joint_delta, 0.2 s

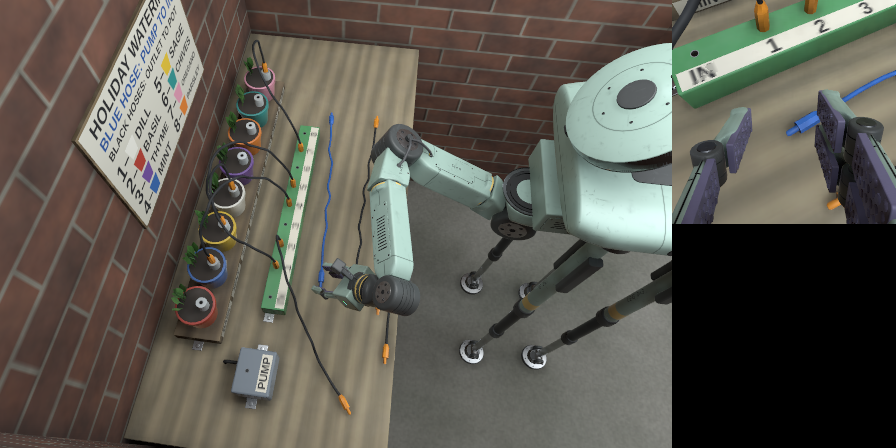R joints 12 115 -79 108 -102 115 116, 679 248 96, 62 -31 -72, -45 -89 0, 46. Torso joints 490. Base. Camera 601 621 1131, 6 -45 -89, -99 -13 0

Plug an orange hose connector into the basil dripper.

R426503490393575499526500 B500500500
